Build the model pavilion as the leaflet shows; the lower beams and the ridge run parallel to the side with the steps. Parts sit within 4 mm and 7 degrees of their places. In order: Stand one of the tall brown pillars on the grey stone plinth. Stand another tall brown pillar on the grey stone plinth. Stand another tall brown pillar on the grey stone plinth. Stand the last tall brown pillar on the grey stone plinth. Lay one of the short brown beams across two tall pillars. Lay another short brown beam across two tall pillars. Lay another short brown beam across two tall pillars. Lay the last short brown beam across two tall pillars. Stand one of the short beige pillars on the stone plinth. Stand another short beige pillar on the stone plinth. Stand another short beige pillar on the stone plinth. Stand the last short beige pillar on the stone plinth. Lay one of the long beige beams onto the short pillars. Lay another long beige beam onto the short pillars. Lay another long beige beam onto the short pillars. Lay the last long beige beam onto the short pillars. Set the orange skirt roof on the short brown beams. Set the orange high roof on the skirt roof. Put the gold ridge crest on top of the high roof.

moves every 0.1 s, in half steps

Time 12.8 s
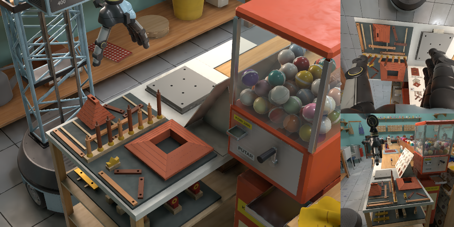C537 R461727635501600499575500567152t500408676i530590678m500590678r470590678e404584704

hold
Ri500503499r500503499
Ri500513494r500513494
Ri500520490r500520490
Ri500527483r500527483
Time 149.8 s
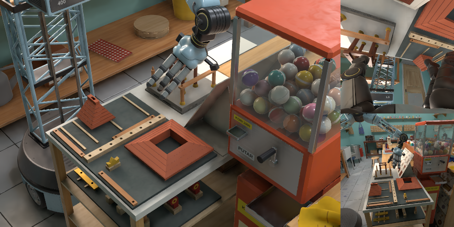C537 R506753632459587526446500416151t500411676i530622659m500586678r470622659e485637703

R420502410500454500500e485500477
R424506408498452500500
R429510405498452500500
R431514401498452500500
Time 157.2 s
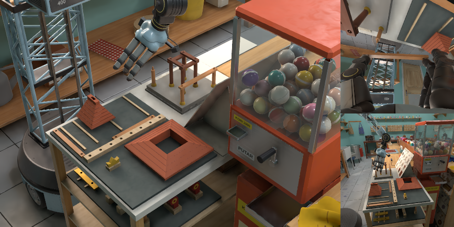C537 R479752662461588526441498419143t500414676i530596676m500580678r470601674e476611723

R589508593502534500500
R588512587502528500500
R576520574502518500500
R561526560502512498500
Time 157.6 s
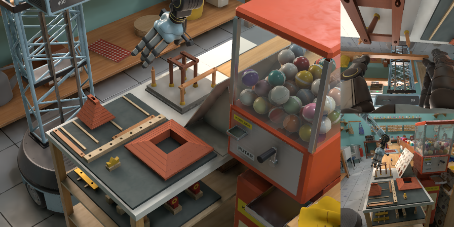C537 R497754681467588534426498433143t500414676i530596676m500580678r470601674e480613731

R538530536
R516528516
R505520506
R502508502
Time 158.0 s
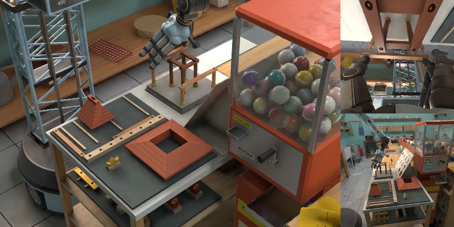C537 R502760686469588535424499435143t500414676i530596676m500580678r470601674e483616732

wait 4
R500500500
hold
hold
R500510496502500502500
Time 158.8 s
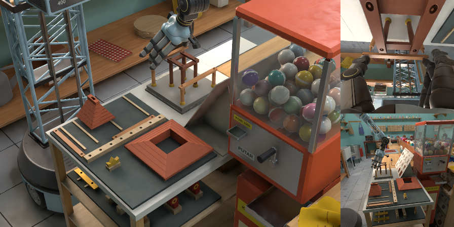C537 R502760686469588535424499435143t500414676i530596676m500580678r470601674e483616732

R499518492502500504500
R499524492
R500520498
R500512500
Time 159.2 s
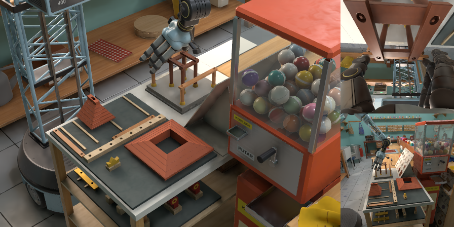C537 R502764685467587536424499435143t500414676i530596676m500580678r470601674e486620730

hold
hold
R500500500500500500500
Ri500499500r500506497
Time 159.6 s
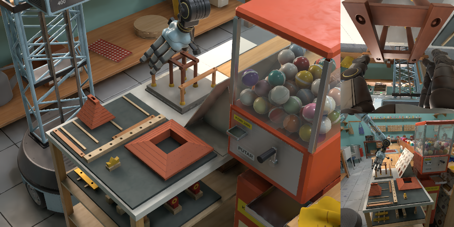C537 R502765685468587536424499435143t500414676i530596676m500580678r470601674e486620729

Rt500510503i500506496m500484503
Rt500503502i500517490m500497502r500511492
Rt500498500i500517490m500505500r500515489
R498498500t500497500i500521486m500507500
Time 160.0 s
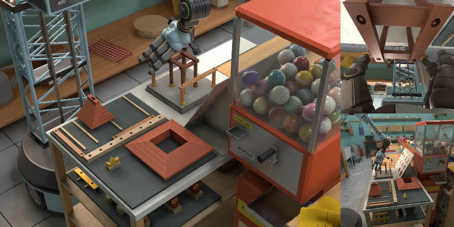C537 R502765685468587536424499435143t500414676i530606670m500580679r470609669e486620729

R498496500i500515489m500507499r500512490
R500494500t500498500i500510492m500503500
R500490500
R500488500m500499500
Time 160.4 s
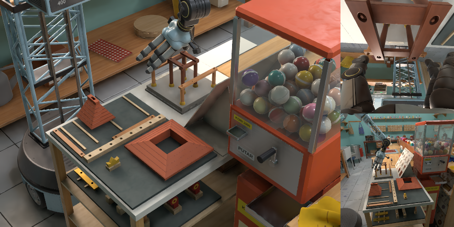C537 R502763685468587536424499435152t500411676i530624658m500587678r470624658e485619730

Rt500501500r500501499
hold
hold
hold
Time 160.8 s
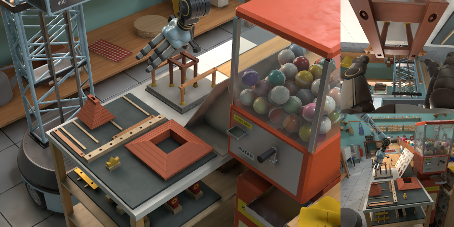C537 R502763685468587536424499435151t500412676i530624658m500586678r470624657e485618730

R498480496500498500500e497492508
R495462487500494498500
R484464464495476494500
R471482441491458493500
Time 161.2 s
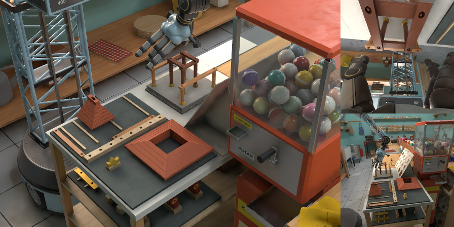C537 R501757683467588534427500432151t500412676i530624658m500586678r470624657e482615731

R471494441491446489500
R476502450491440487500
R477506456492438485500
R477508458492438485500
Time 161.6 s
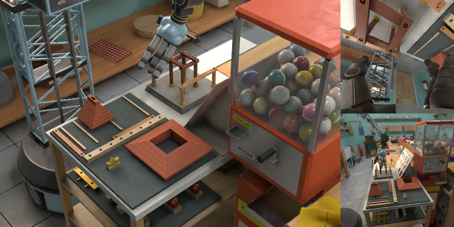C537 R495757670466593513465500406151t500412676i530624658m500586678r470624657e478610731

R477508456494438483500
R477506456496438482500
R477506456500438482500
R477508458502438482500
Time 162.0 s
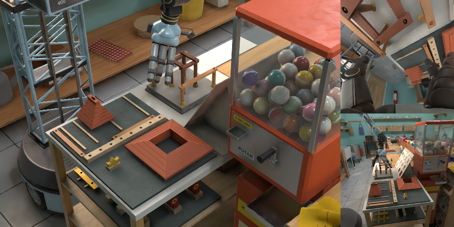C537 R491758661474597499504500400151t500412676i530624658m500586678r470624657e469604726

R477506458502442482500
R477506458504444483500
R480506460506448485500
R480508462507450487500e448492445
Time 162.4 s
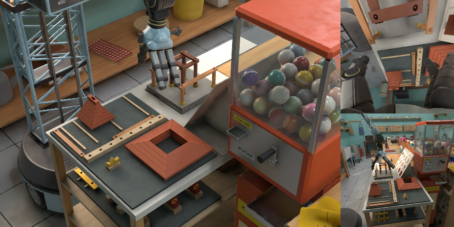C537 R487760651489599493551500414151t500412676i530624658m500586678r470624657e457599715

R482506464509452487500e459498454
R484504464511452487500e465502456
R484506462511452489500e469506453
R482508462511452491500e462510444
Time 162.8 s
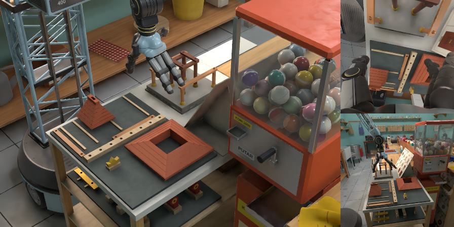C537 R483761643499600498578500438151t500412676i530624658m500586678r470624657e450600705

R482508462513450491500e453514435
R481506458515448492500
R481508456515444492500
R481510454517440494500
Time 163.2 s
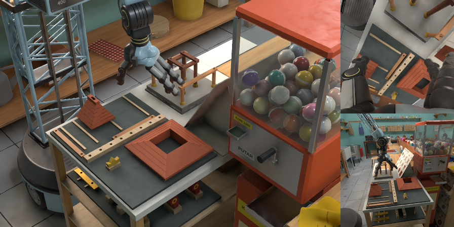C537 R480763635503600508596500473151t500412676i530624658m500586678r470624657e440604691

R481512454518440496500
R481514452518440498500
R483516454518440500500
R483522456519440504500
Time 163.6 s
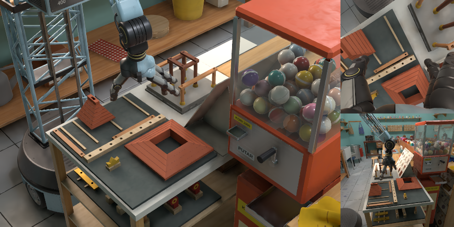C537 R476765626498598520599499513151t500412676i530624658m500586678r470624657e434614677

R485528455517440506500
R485536457515444506500
R488548463513450507500
R489554473509464507500
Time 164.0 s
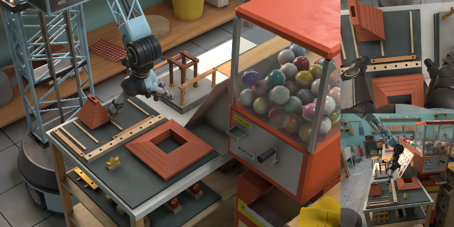C537 R472773616482594528582499557151t500412676i530624658m500586678r470624657e436629666

R495546487504480504500
R498528496500492502500
R498512500
R502506500
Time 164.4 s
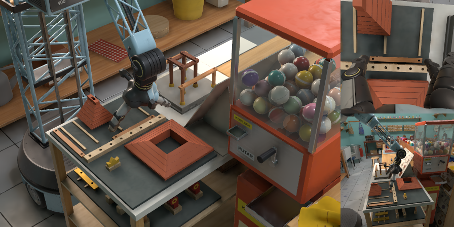C537 R471780614477593529577499564151t500412676i530624658m500586678r470624657e439636663

hold
hold
hold
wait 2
R498516500
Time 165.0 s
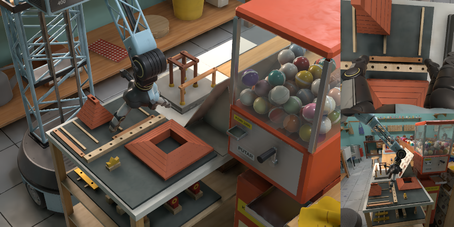C537 R471780614477593528577499564151t500412676i530624658m500586678r470624657e439636663

R498534500500498500500
R498540500
R500532500
R500516500
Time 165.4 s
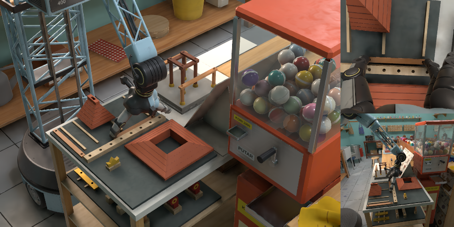C537 R471787614477593528576499565151t500412676i530624658m500586678r470624657e440640661

R500506500
hold
hold
Rt500502500m500498500
Rt500505500m500494500
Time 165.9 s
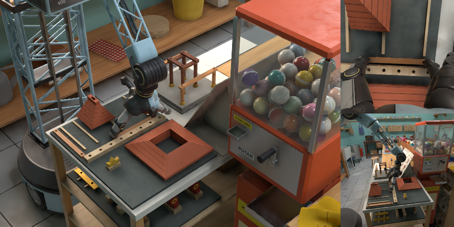C537 R471788614477593528576500565151t500412676i530624658m500586678r470624657e440640661

hold
Rt500506501m500493501
R500504502m500493501
Rt500505501m500498501
Rt500505501
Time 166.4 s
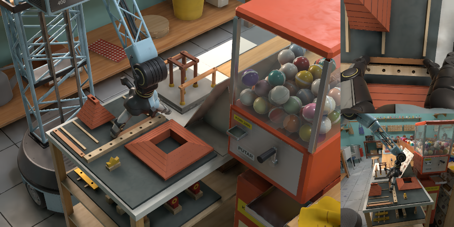C537 R471788614477593528576500565145t500415675i530624658m500583677r470624657e440641661

Rt500505501
Rt500505501
hold
Rt500505501
Rt500503501i500500499m500493502r500499501
Rt500508503i500497502m500485504r500496504
Rt500513504i500494505m500478505r500493506
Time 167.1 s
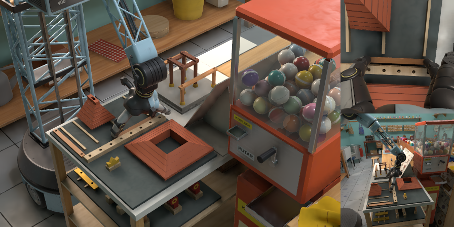C537 R471788614477593528576500565143t500416675i530620661m500583678r470624658e440640661

Ri500493505m500477504r500492506
Ri500494504r500492506
Ri500496503r500492506
Rr500492505
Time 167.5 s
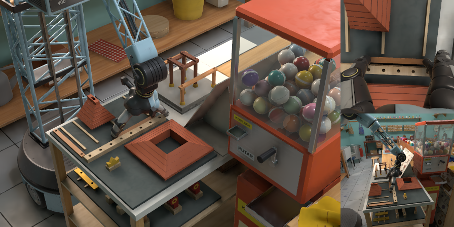C537 R471788614477593528576499565142t500416676i530607671m500582678r470616664e440640661

Ri500501499r500492505
hold
R498502500r500492505
R498490500
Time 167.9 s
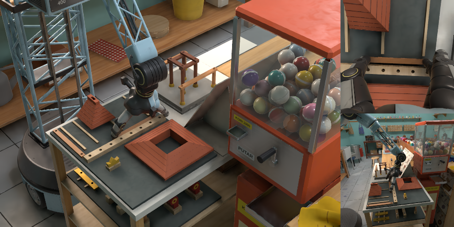C537 R471788614477593528576499565142t500415676i530604673m500581678r470614665e440640661

R498474500
R498450502500498500500r500492505e498466518
R503432512500494500500r500492505
R514414533500484500500i500505497r500492504
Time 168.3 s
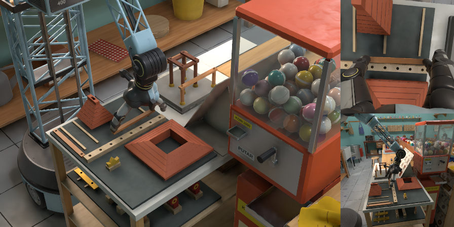C537 R471778615477593527575499566142t500415676i530603673m500581678r470606670e440633665

R520404552500472500500r500493504
R526404574500458500500r500494503
R532414589502450502500r500495503
R539424598502446502500
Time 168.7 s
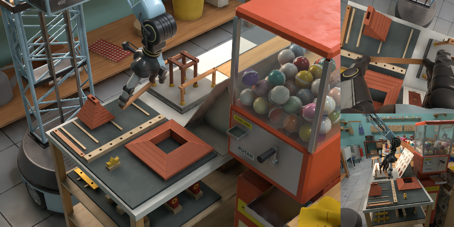C537 R476759629471594519553499585143t500415676i530608671m500581678r470598675e440615679

R541434602502444502500
R545440604500444502500
R553446603500446502500
R565456600502446502500
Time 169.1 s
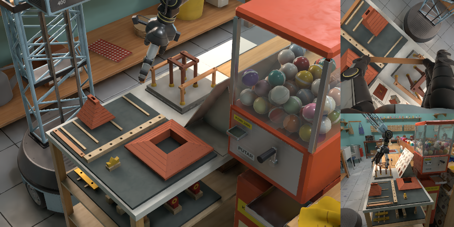C537 R486746651465594505515500599143t500415676i530608670m500581678r470596676e441602695

R573464597502446502500
R584476589502446500500
R595486582502446500500
R602502571502446502500
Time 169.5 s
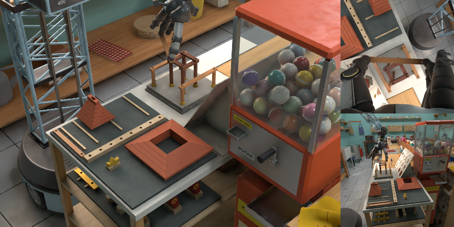C537 R504740670465593492475499597143t500415676i530608670m500581678r470596676e447598706

R606516565500448500500
R601534557500452500500
R588550551500458498500
R564566535500470498500
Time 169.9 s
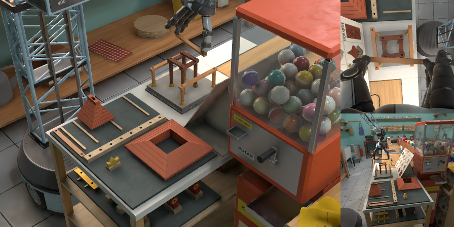C537 R525747682469593480442498582143t500415676i530608670m500581678r470596676e460605709

R536568520500482498500
R515556508500492498500
R504538502
R500520500
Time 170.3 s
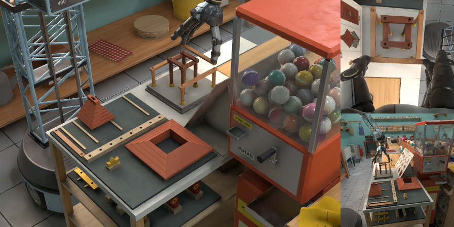C537 R530758685471593478436499577143t500415676i530608670m500581678r470596676e468612708

R498508500
hold
R498500498500498500500
hold
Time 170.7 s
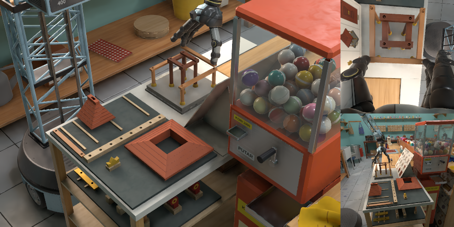C537 R530760685472593477435499576143t500415676i530608670m500581678r470596676e468613708

R500500500
hold
hold
R502508502
R504516504
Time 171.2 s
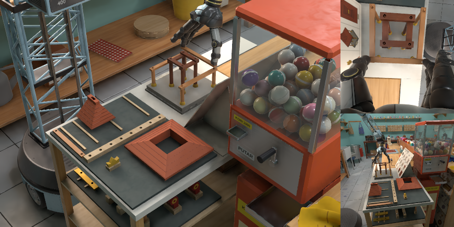C537 R530761685472593477435499576143t500415676i530608670m500581678r470596676e469613708

R504520504
R502518502
R500510500
hold
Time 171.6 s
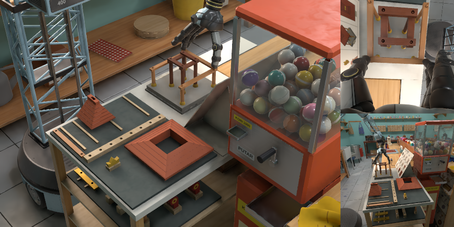C537 R531764686472593477435499576143t500415676i530608670m500581678r470596676e471615707

hold
hold
Rm500479504r500499500
Rt500510503i500504497m500485504r500507497
Rt500502502i500510493m500497502r500517491
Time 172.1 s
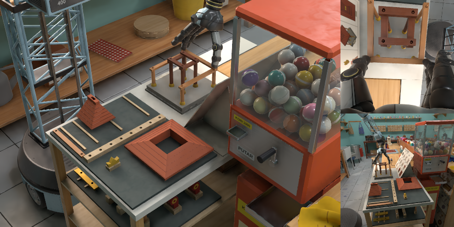C537 R531764686472593477435499576142t500415676i530608670m500581678r470597675e470615707

R500498500t500496500m500505500r500522487
Rt500495499i500516487m500507499r500518488
Rt500494499i500512490r500513490
Rt500497499m500503499r500508493
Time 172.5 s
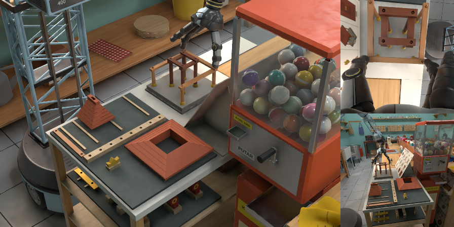C537 R531763686472593477435499576152t500411676i530622659m500587678r470620661e470615707

hold
Rt500501500
R500496500r500503497
R500494500
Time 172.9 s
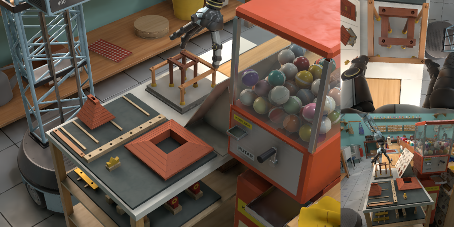C537 R531763686472593477435499576152t500410676i530625657m500588678r470622660e470615707

R500490500r500504496
R498488500
hold
hold
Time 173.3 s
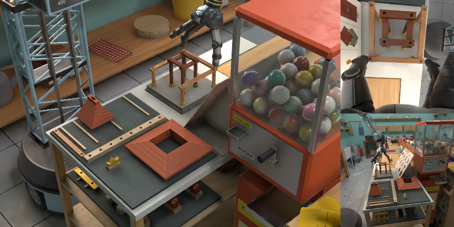C537 R531761686472593477435499576152t500410676i530625657m500588678r470622659e469614708

R500500500
hold
R500496500t500502501m500498501r500503497
R498478498t500501500m500499500r500504496
R493458495500502502500t500501500m500499500
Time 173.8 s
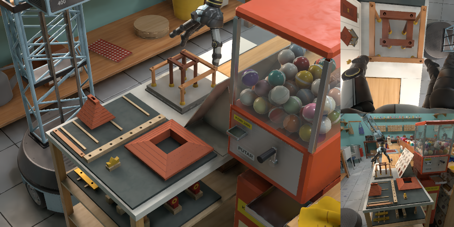C537 R531760686472593477435499576152t500411676i530625657m500587678r470622660e469613708

R472440479500510502500
R449438459500520500500r500503497
R425456440500536500500
R414478429498550502500
